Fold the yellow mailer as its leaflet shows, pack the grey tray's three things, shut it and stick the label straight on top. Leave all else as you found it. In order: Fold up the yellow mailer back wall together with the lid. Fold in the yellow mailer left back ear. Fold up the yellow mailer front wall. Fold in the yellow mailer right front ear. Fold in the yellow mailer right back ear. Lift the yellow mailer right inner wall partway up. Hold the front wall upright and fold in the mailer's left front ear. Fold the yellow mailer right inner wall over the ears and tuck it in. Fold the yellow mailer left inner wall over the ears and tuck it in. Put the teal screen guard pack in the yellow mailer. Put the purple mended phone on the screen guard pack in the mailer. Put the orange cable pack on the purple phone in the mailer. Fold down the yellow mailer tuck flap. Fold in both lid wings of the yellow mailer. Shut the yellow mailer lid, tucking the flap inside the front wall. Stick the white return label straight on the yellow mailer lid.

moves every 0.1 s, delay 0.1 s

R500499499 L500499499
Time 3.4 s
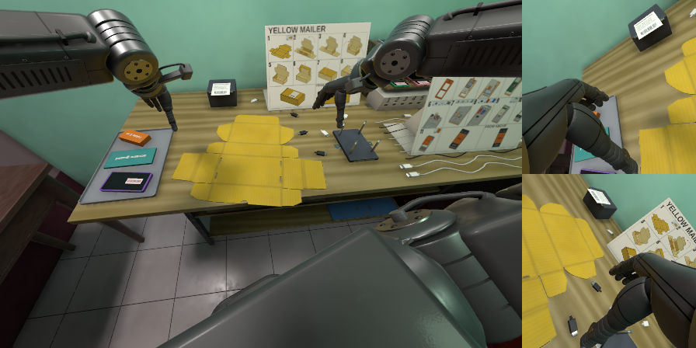C552 R543569354500600500454500589081t513490603i518589604m503590605r489590602l476588586e604508280 L439566346500600500546500411081t513510603i518411604m503410605r489410602l476412586e408513262 E474552

R500497499 L500498499
R500493499e500494501 L499493499e500495501
R499486498e500487501 L499487498e500487500
R499478498e500479501 L499479498e500479500
R499472498e500475501 L500472498e500475500
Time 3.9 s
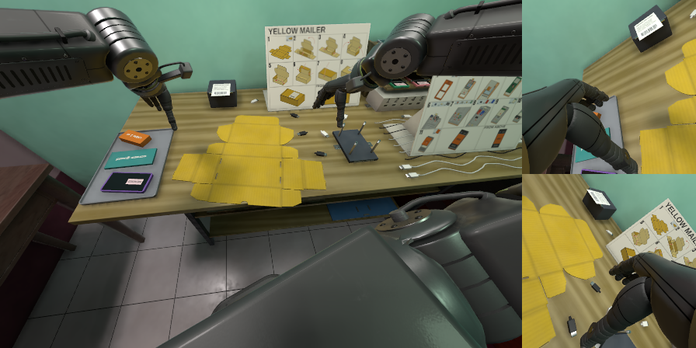C552 R543568354500600500454500589081t513490603i518589604m503590605r489590602l476588586e604507280 L439566346500600500546500411081t513510603i518411604m503410605r489410602l476412586e408512261 E474552

R500466498e500473500 L500466498e501472500
R500467499e500472500 L500467499e501472500
R500469499e500473501 L499469499e501473500
R500472499e500473501 L499472499e500474501
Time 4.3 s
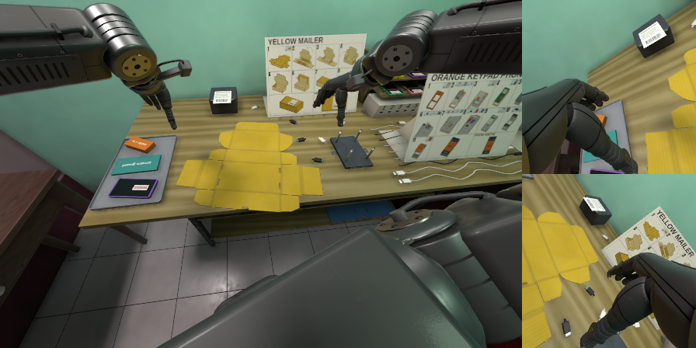C552 R543567354500600500454500589081t513490603i518589604m503590605r489590602l476588586e604508280 L439565346500600500546500411081t513510603i518411604m503410605r489410602l476412586e408512261 E474552

R500472499e500473501 L499472499e500474501
R500473499e500473502 L500474498e500474501
R499471498e500473501 L500472498e500473501
R499472498e500473501 L500472498e500473501
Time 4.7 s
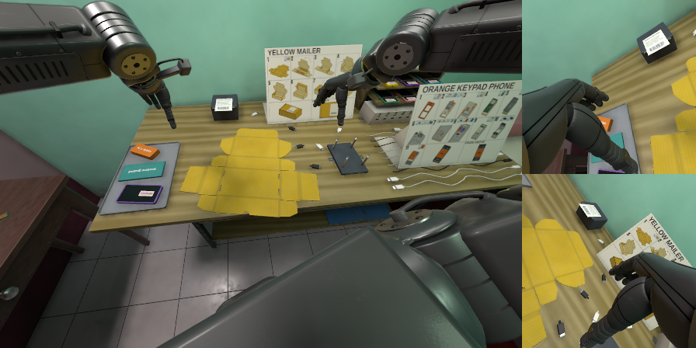C552 R543567354500600500454500589081t513490603i518589604m503590605r489590602l476588586e604508280 L439565346500600500546500411081t513510603i518411604m503410605r489410602l476412586e408512261 E474552

R499472498e500473501 L499471498e500473501
R500473499e499473502 L499473498e500473501
R500473499e499473502 L499473499e500473501
R500472499e499473501 L500473499e501473501
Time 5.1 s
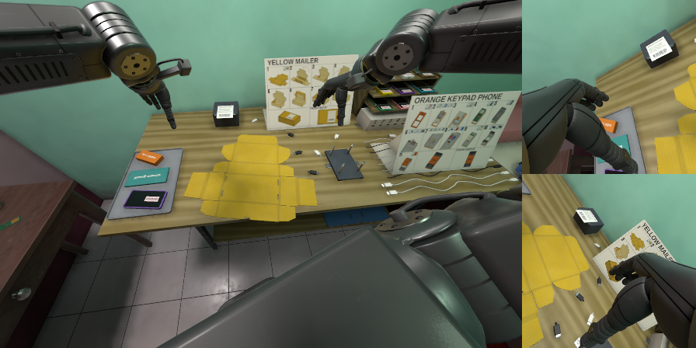C552 R543567354500600500454500589081t513490603i518589604m503590605r489590602l476588586e604507280 L439565346500600500546500411081t513510603i518411604m503410605r489410602l476412586e408511261 E474552

R500472498e500474501 L500472499e501474501
R500474498e500474501 L500474498e500475501
R499478498e500474503 L499478498e500476502
R499484498e499479503 L499485498e500481502
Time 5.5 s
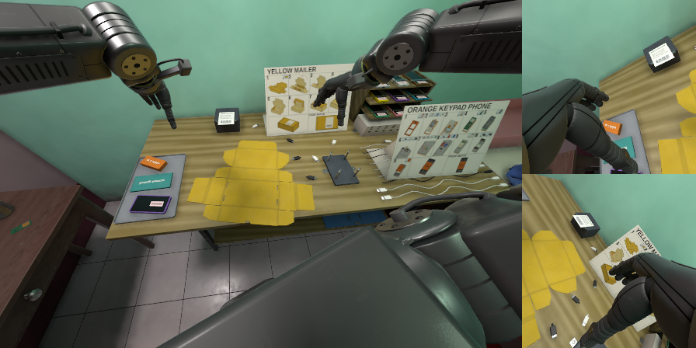C552 R543567354500600500454500589081t513490603i518589604m503590605r489590602l476588586e604508280 L439565346500600500546500411081t513510603i518411604m503410605r489410602l476412586e408512261 E474552

hold
hold
L500498499
hold
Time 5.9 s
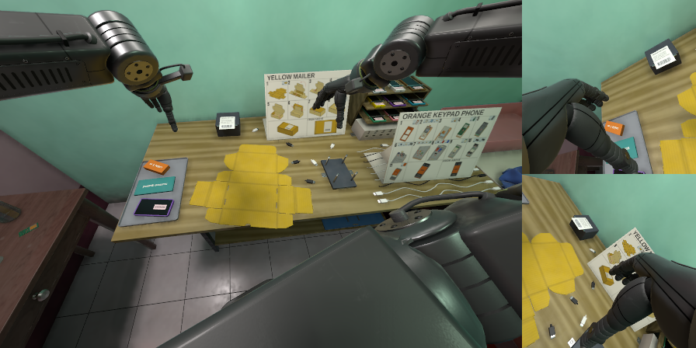C552 R543569354500600500454500589081t513490603i518589604m503590605r489590602l476588586e604508280 L439567346500600500546500411081t513510603i518411604m503410605r489410602l476412586e408513261 E474552

hold
hold
hold
B501501495
B502504484
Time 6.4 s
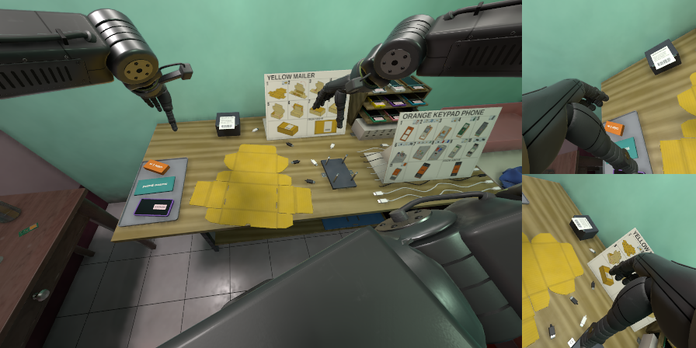C552 R543569354500600500454500589081t513490603i518589604m503590605r489590602l476588586e604508280 L439566346500600500546500411081t513510603i518411604m503410605r489410602l476412586e408513261 E474552

B505509469
B507513455
B510516444
B511518434
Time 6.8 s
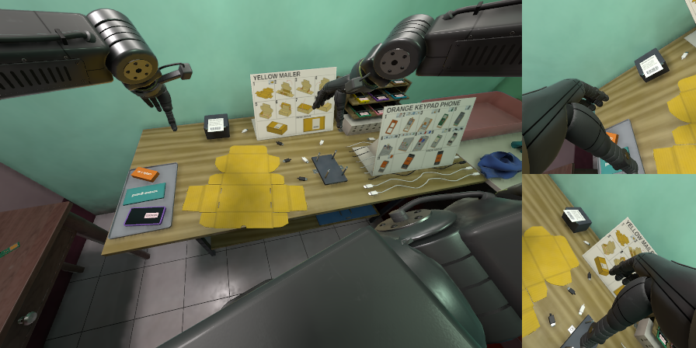C552 R542568354500600500454500589081t513490603i518589604m503590605r489590602l476588586e603508282 L438566346500600500546500411081t513510603i518411604m503410605r489410602l476412586e407513259 E474552

B512520427
B513521424
B513521424
B513520427
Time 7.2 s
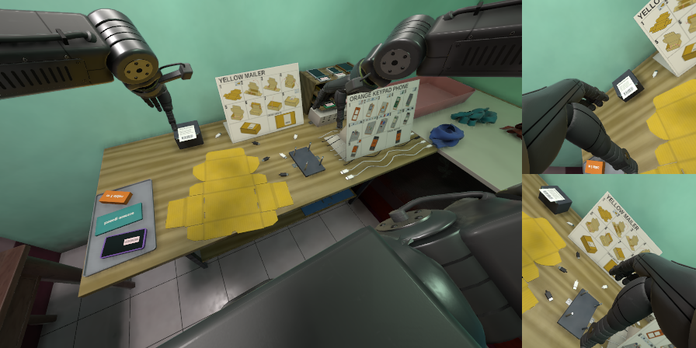C552 R543569354500600500454500589081t513490603i518589604m503590605r489590602l476588586e604508283 L439566346500600500546500411081t513510603i518411604m503410605r489410602l476412586e408513259 E474552

B512518432
B510516441
B508513452
B505509466
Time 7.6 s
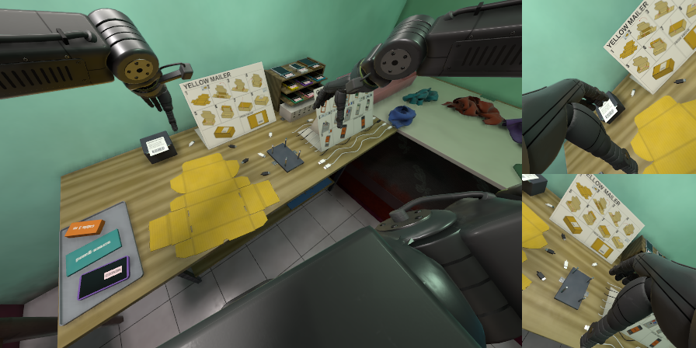C552 R543569354500600500454500589081t513490603i518589604m503590605r489590602l476588586e604508282 L439566346500600500546500411081t513510603i518411604m503410605r489410602l476412586e408513260 E474552

B503505481
hold
hold
hold
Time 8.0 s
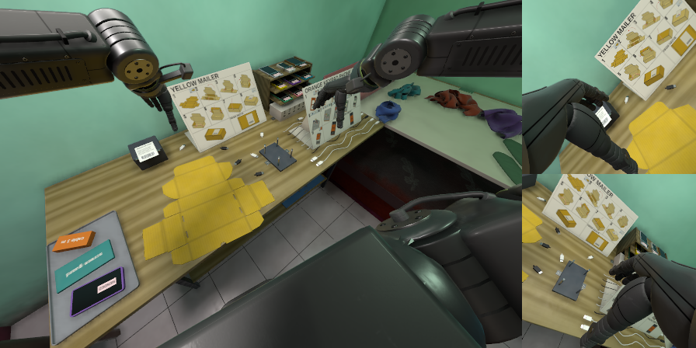C552 R543568354500600500454500589081t513490603i518589604m503590605r489590602l476588586e604508280 L439566346500600500546500411081t513510603i518411604m503410605r489410602l476412586e408512262 E474552

hold
E501500
E516503
E544508
E575513
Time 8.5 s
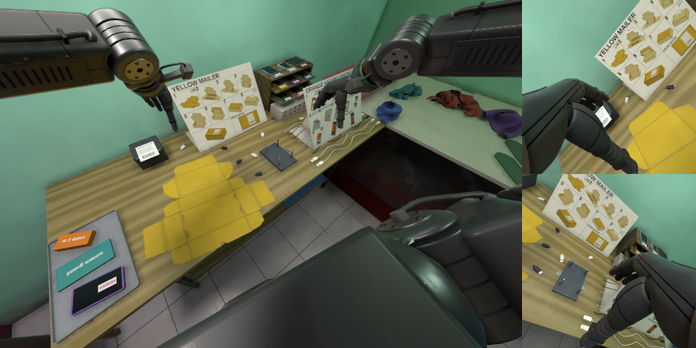C552 R544568353500600500455500590081t513490603i518589604m503590605r489590602l476588586e605508279 L440566347500600500545500410081t513510603i518411604m503410605r489410602l476412586e408512262 E474552

E593516
E591516
E566512
hold
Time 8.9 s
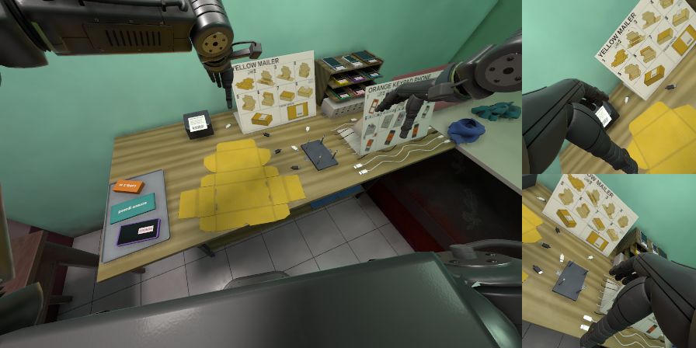C556 R586567330500600500491500600081t513490603i518589604m503590605r489590602l476588586e615506238 L487565362500600500509500400081t513510603i518411604m503410605r489410602l476412586e426511295 E496556

hold
hold
hold
hold
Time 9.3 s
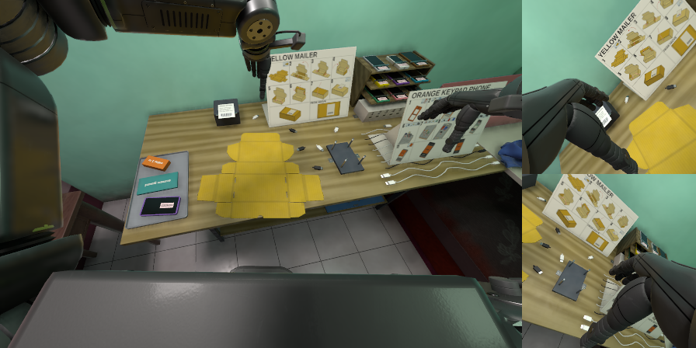C557 R594567322500600500500500600081t513490603i518589604m503590605r489590602l476588586e616506228 L498565362500600500500500400081t513510603i518411604m503410605r489410602l476412586e432511301 E501557

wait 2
Lm500502500
Li498500500m500517498r500511501l500503502
Li496500500m500540486r500539494l501520506
Li496500500m501548466r501552474l505548495
Li497500500m502535461r502543458l506552471
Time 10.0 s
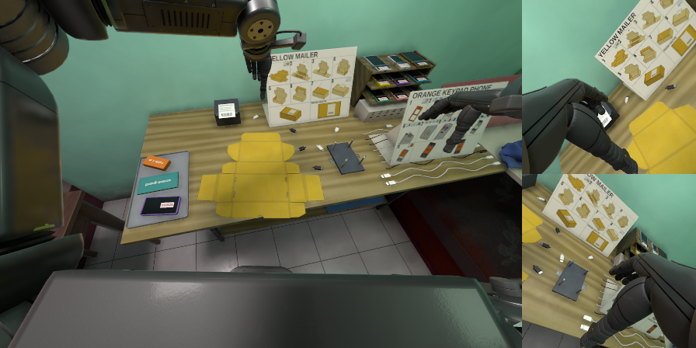C557 R594567322500600500500500600081t513490603i518589604m503590605r489590602l476588586e616506228 L498565362500600500500500400073t513510603i515411604m503439599r489434601l477424591e432511301 E501557

Lm502515471r502521460l504534461
Lr501505477l501510469
Lm500501496l500500486
Lr500499497
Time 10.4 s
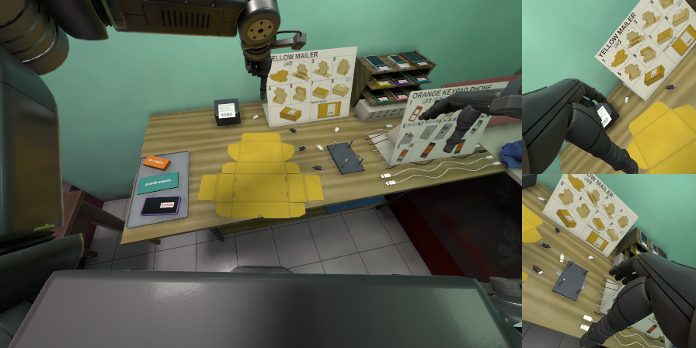C557 R594567322500600500500500600081t513490603i518589604m503590605r489590602l476588586e616506228 L498565362500600500500500400061t513511603i513411604m505463564r492467558l482468553e432511301 E501557

Re509514501 Lm500500499r500500498l501500498
Re519533501
Re526550502
Re526557506
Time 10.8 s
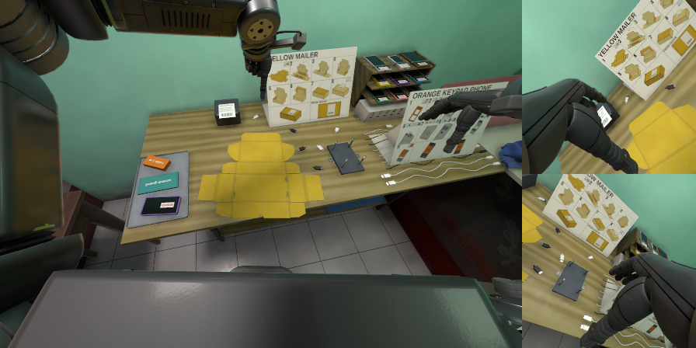C557 R594567322500600500500500600081t513490603i518589604m503590605r489590602l476588586e618510228 L498565362500600500500500400061t513511603i513411604m505463563r492467555l482468550e433511301 E501557

Re523559509
Re518554511
Re513547512
Re509540512
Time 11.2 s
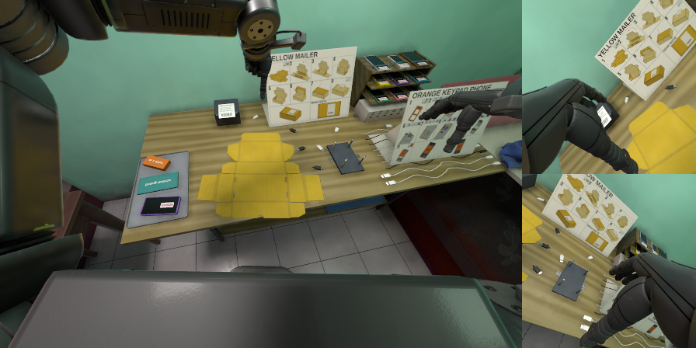C557 R594567322499600500500500600081t513490603i518589604m503590605r489590602l476588586e627532231 L498565362500600500500500400061t513511603i513411604m505463563r492467555l482468550e432511301 E501557

Re506532511
Re504525510
Re503519509
hold
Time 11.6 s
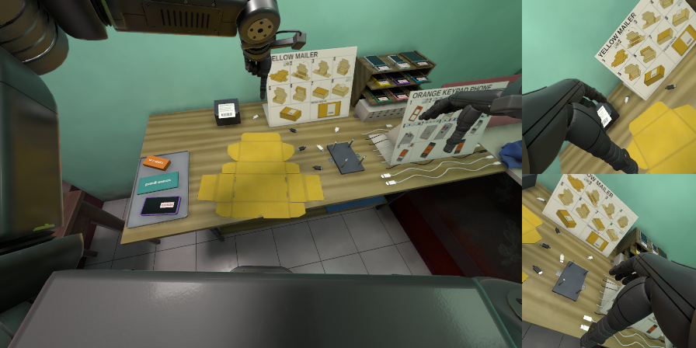C557 R594567322500600500500500600081t513490603i518589604m503590605r489590602l476588586e628539233 L498564362500600500500500400061t513511603i513411604m505463563r492467555l482468550e432511301 E501557

Re502512507
hold
Re501511506 Le501502501
hold
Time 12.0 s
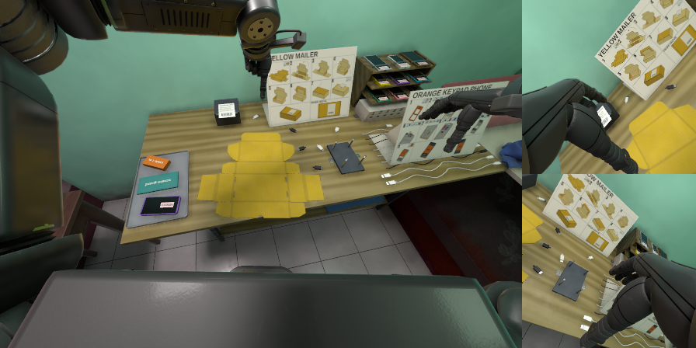C557 R594567322500600500500500600081t513490603i518589604m503590605r489590602l476588586e628544235 L498564362500600500500500400061t513511603i513411604m505463563r492467555l482468550e432511301 E501557

R493503498500498499500t500504501i500496501m500496500r500496500l500497502e500509505 L495506499t500496501i500503501e501501502
R475515497501495498500t500509501i500491501m500491500r500491500l500493504 L482525500498502498500t500492501i500508501
R457527495502491496500t500505501i500494501m500499500r500494500l500496502 L469546501496504497500t500489497i500511497
R444536494502488496500t500512502i500494501m500496500r500493500l500495502 L459560502494506496500t500487491i500513491
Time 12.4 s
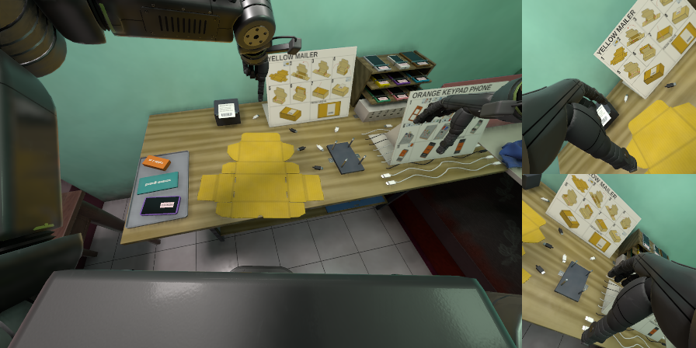C557 R590570322501600501497499600075t513495604i518582606m503584605r490584602l476584588e628546236 L495569363500600499499499400052t513505604i513417605m505463563r492467555l482468550e430512301 E501557

R439539494501487496500t500502500i500498500m500497500r500498500l500498501 L455566502493506496500t500488487i500512486
R439540494497486497500t500504500i500496500r500496500l500498501 L455566502493506495500t500491490i500507492e465537502
R440540494494485498500m500495500 L456567502493506495500t500494499i500506498m500500499r500500499l500499499e467537499
R441541494493485499500t500506500i500498500m500497500e491503552 L457566502494506495500t500500498i500500498m500501500r500499500e471537498
